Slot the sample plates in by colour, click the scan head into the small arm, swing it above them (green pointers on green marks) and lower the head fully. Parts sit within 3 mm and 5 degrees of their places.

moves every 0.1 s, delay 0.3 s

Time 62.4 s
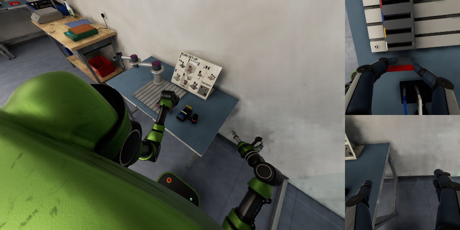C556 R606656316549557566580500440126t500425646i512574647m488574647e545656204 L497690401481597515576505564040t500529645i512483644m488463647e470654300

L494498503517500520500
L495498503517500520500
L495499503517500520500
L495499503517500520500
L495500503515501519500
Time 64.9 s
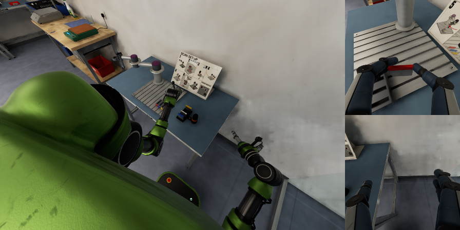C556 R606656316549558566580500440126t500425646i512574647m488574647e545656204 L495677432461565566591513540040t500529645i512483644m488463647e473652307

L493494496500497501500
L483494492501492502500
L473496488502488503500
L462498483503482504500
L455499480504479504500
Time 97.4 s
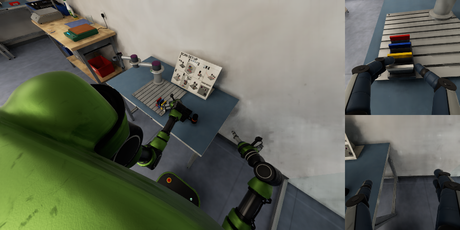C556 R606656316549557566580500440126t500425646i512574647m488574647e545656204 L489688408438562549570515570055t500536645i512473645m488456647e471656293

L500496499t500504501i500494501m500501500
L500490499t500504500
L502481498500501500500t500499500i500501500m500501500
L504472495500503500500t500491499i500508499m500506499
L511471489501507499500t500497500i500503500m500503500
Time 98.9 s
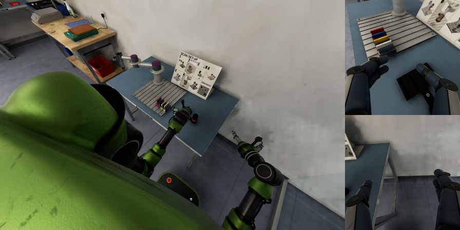C556 R606656316549557566580500440126t500425646i512574647m488574647e545656204 L516677387475561575596507526058t500538645i512463647m488463647e461657276

L543501463502527496500
L533504472502520497500
L522508482501513498500
L512509490501507498500
L505507495500504499500
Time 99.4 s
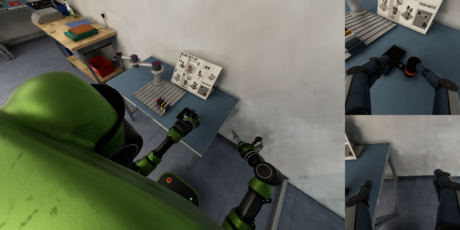C556 R606656316549558566580500440126t500425646i512574647m488574647e545656204 L538677369513558580599502483058t500538645i512463647m488463647e452656268

L501503497
hold
hold
hold
Rt500505500i500495500m500495500 L501504504
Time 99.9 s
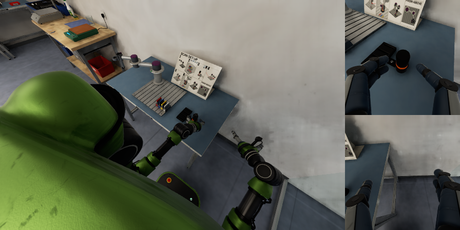C556 R606656316549558566580500440126t500425646i512574647m488574647e545656204 L542680366521558579597500474058t500538645i512463647m488463647e451655267

L502508509
Rt500504500i500496500m500496500 L505516518
R499499500t500504500i500496500m500496500 L506521523501500499500
R496500503501499500500t500504500i500496500m500496500 L506521523
R491500508502498499500t500504500i500496500m500496500 L505518519t500496500i500504500m500504500
R482500518504497498500t500504500i500496500m500496500 Lt500488500i500512500m500512500
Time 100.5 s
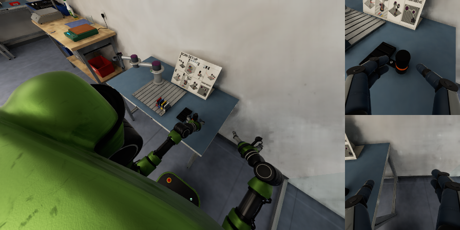C556 R606656316549557566580500440121t500430646i512569647m488569647e545656204 L543682368521558579597500474058t500538645i512463647m488463647e453656269

R472500527506495497500t500504500i500496500m500496500 L501504505t500488500i500512500m500512500
R462501537509493496500t500504500i500496500m500496500 L500495501t500492500i500507500m500507500
R456502544510491496500t500504499i500496499m500496499 L499487500t500494499i500505499m500505499
R452502549511491496500t500504500i500496500m500496500 L499472500t500485495i500511497m500511497
R451502551512490496500t500504500i500496500m500496500 L499458500t500476490i500519494m500519494
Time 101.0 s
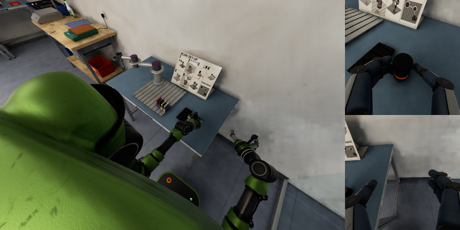C556 R601657321548554569582500443108t500437646i512562647m488562647e546656204 L545689375522557579597500474040t500529645i512472647m488472647e457656272

R450502552512490495500t500505500i500495500m500495500 L498441504500502500500t500476490i500520493m500520493
R450502552512490495500 L495431510500506501500t500476491i500522493m500522493
R449502552512490495500t500504500i500496500m500496500 L491428521499512501500
R449502552512490496500t500505500i500495500m500495500 L487429530499518501500
R450503552512490496500t500505500i500495500m500495500 L484432539499522501500
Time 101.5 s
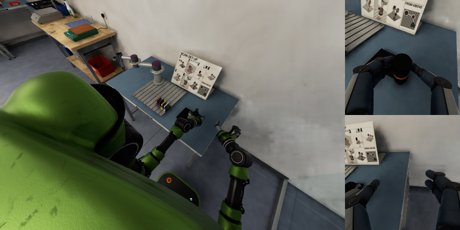C556 R583657341542541581588503453095t500443646i512555647m488555647e550657207 L545677376522557579596500473034t500524644i512474646m488474646e458657273

R450502552512490496500t500505500i500495500m500495500 L482433543500525502500
R450502552512490495500t500505500i500495500m500495500 L481434545500526502500
R450502552512490495500t500505500i500495500m500495500 L481435546500527502500
R451502552512489495500t500505500i500495500m500495500 L481436545499526502500
R452502551511490495500t500505500i500495500m500495500 L482439543499525502500
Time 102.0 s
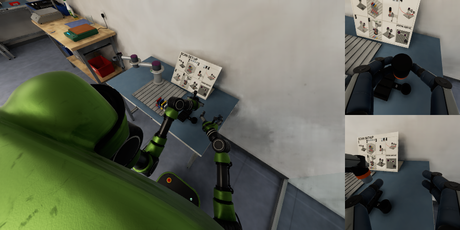C556 R563658362533525591594503466081t500450646i512549647m488549647e553657220 L541650388539558571588500452034t500524644i512474646m488474646e468656288

R456501547511491496500t500505500i500495500m500495500 L484446537500522502500
R461500540509492497500t500505500i500495500m500495500 L487455530500518501500
R470500530507494497500t500505500i500495500m500495500 L490466521500513501500
R480499519505495498500t500505500i500495500m500495500 L494476513500509501500
R489499510t500505500i500495500m500495500 L497486506
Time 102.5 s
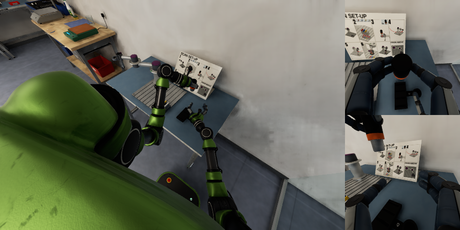C556 R542659385520506598598501480065t500458646i512541647m488541647e551652241 L534624406561560551563502423034t500524644i512474646m488474646e474642327

Rt500505500i500495500m500495500
Rt500505500i500495500m500495500
Rt500505500i500495500m500495500
Rt500505500i500495500m500495500
Rt500505500i500495500m500495500
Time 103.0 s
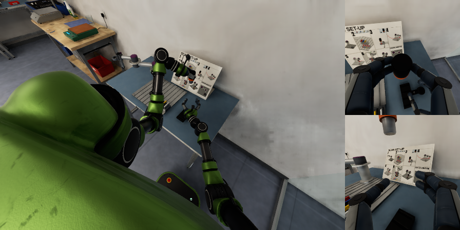C556 R535659392515500599599500485052t500465646i512534647m488534647e550650248 L532617411566561545555502416034t500524644i512474646m488474646e474637335

Rt500505500i500495500m500495500
Rt500505500i500495500m500495500
Rt500505500i500495500m500495500 L502499498
R501498498t500505500i500495500m500495500
Rt500505500i500495500m500495500
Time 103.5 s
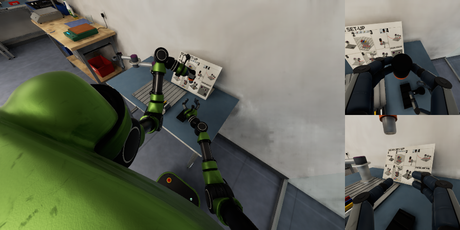C556 R535659392515500599599500485037t500473646i512527647m488527647e550650248 L532617411565561545555502416034t500524644i512474646m488474646e474637335

Rt500505500i500495500m500495500
Rt500505500i500495500m500495500 L500498498
Rt500505500i500495500m500495500
Rt500505500i500495500m500495500
Rt500505500i500495500m500495500
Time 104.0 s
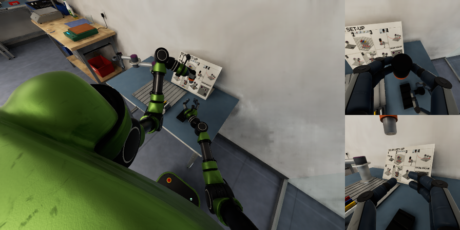C556 R535659392515500599599500485022t500480646i512520647m488520647e550650248 L532617411565561545555502417034t500524644i512474646m488474646e474637335

Rt500505500i500495500m500495500
Rt500505500i500495500m500495500 B499503500
Rt500505500i500494500m500494500 B499508500
Rt500505500i500494500m500494500 B498513499
Rt500502500i500497500m500497500 B497518499
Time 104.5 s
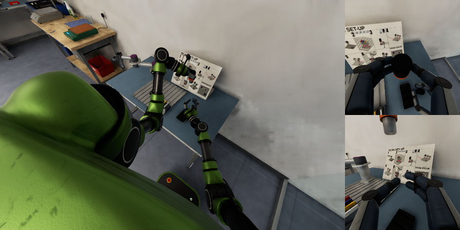C556 R535659392515500599599500485008t500488646i512513647m488513647e550650248 L532617411565561545555502417034t500524644i512474646m488474646e474637335

Rt500506497i500495498m500495498 Lt500478492i500522492m500523492 B495523499
Rt500515493i500489495m500489495 B495527499
Rt500522487i500483491m500483491 B494531499
Rt500518490i500486493m500486493 B494535498
Rt500510495i500491496m500491496 B493540498
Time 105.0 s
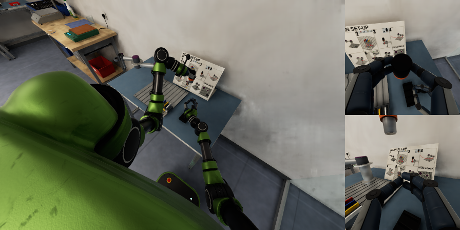C556 R535659392515500599599500485000t500494645i512506647m488506647e549650248 L532617411565561545555503417034t500524644i512474646m488474646e473637335

Rt500502499i500497499m500497499 B492544498
Rt500497501i500501500m500501500 B491548498
B491551498
B490554498
B490557497
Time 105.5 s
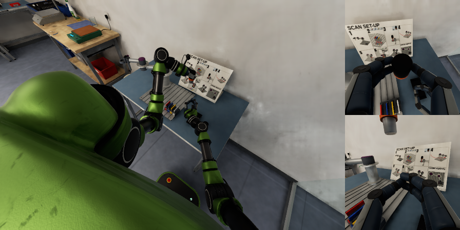C556 R535659392515500599599500485000t500498643i512504646m488504646e549650248 L532617411565561545555503417034t500525644i512474646m488474646e473637335

B489559497
B489562497
B488564497
B488566497
B488567497
